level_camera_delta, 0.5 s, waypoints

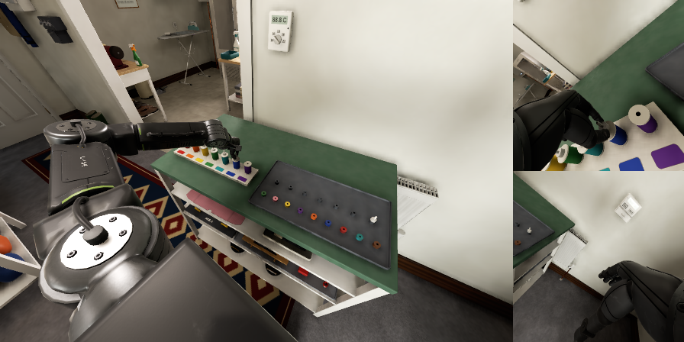R 536 276 -87, 0 100 0, 61 0 79, 81, tips 13 -10 103, 18 89 104, 3 90 105, -11 90 102, -24 88 86. L -88 472 550, 2 100 4, -31 5 -95, 4, tips 13 -28 104, 13 -51 105, 6 -38 53, -8 -36 47, -19 -35 42. Base. Head 38 46. Camera 559, 0 72 70, 100 0 0

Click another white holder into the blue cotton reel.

R500500501 L498508502500500500496t501481493i503519492m500500500r500500500l500500501 B500500500 E499500
